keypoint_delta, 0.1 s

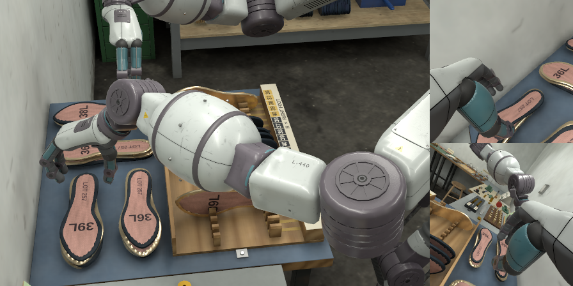R -177 789 1103, 2 93 -36, 12 -36 -93, 36, tips 21 30 153, 30 86 154, 5 86 154. L -260 875 910, -6 100 3, 99 7 -11, 75, tips 22 -10 153, 30 -106 155, 5 -106 155. Base. Camera 993, 0 66 75, 100 -1 0

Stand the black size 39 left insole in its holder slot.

R462494547507500489507490483t500500500i500500500m500500500 L482521521510499505500502477t500501500i500500500m500500500 B500500500
